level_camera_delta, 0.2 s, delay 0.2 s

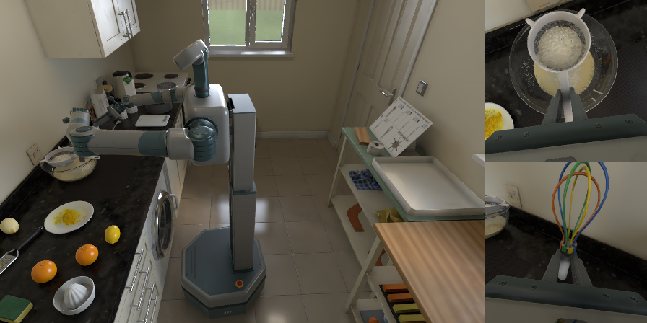R -945 859 1595, -79 45 -43, -48 0 88, 24. L -817 835 1185, -25 97 4, 15 0 99, 19. Base. Camera 950, 1 58 81, 100 -2 0

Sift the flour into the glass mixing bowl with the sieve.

R501501500500500500518 L500500500500500500490 B500500500
